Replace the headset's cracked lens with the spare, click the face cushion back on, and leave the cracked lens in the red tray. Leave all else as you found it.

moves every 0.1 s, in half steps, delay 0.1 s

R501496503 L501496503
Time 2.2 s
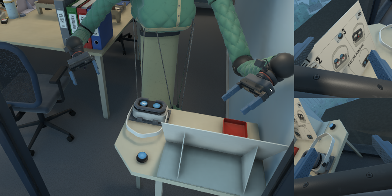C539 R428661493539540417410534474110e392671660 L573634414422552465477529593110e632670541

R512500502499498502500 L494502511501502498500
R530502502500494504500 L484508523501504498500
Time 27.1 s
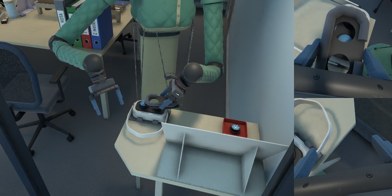C539 R459681461534583456420500440110e369660586 L511685481441580509516500599083e605696572

R502496501 L447514520501520503500
L478522511
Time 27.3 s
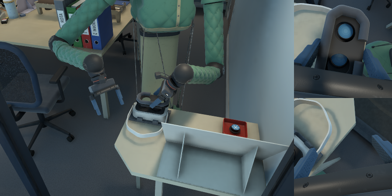C539 R459681461534583456420500439110e369660586 L505687483441580515524499597083e603695569

L495514504
L501504503500500500500
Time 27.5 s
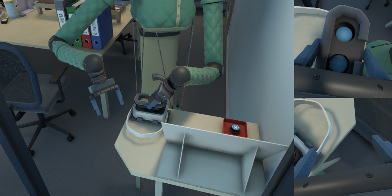C539 R459681461534583456420500439110e369660586 L504689483441579515525500597083e603695570

hold
hold
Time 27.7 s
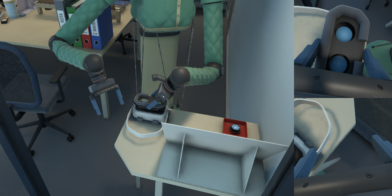C539 R459681461534583455420500440110e369660586 L504689484441579515525500597083e602696570

hold
L503506504
L503514504498500499500
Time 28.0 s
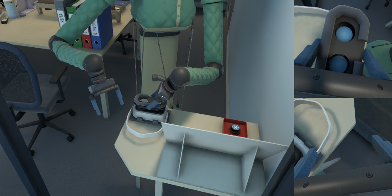C539 R459681461534583456420500440110e369660586 L504690484441579515525500597083e603696570

L504520502
L502520501
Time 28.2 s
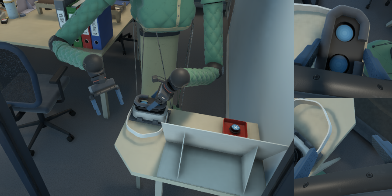C539 R459681461534583455420500440110e369660586 L504692483442580515525500597083e603696571

L501518503
L501514503
